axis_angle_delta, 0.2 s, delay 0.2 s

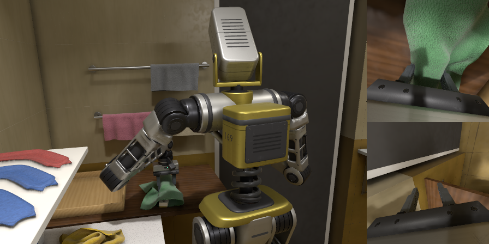R 416 -170 124, 67 0 -74, -74 0 -67, 48. L 343 172 21, 0 0 -100, 17 99 0, 56. Base. Camera -701 440 571, 92 -32 -23, -33 -94 -3

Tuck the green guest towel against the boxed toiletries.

left position: 0.0 -0.1 0.0; rotation: 0.09 -0.74 0.67 0.1; gripper: 4.8
